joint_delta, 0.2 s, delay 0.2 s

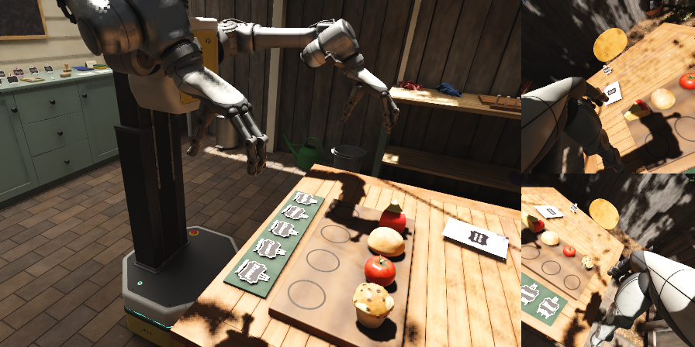R joints -3 139 -31 114 -26 14 155, 501 -487 1073, 0 0 -100, 100 0 0, 104, tips 9 -10 133, 25 112 135, 7 113 135, -11 113 131. L joints 89 35 -77 105 56 -85 91, 674 -32 1036, 0 0 -100, -100 0 0, 104, tips 9 10 133, 25 -112 135, 6 -113 135, -11 -113 131. Torso joints 693. Base. Camera 751 -922 1286, -35 83 -44, 91 41 4

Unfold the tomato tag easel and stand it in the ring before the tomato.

R499500501500500500500500 L500500500499501500499495i497500500m499521498r499511501
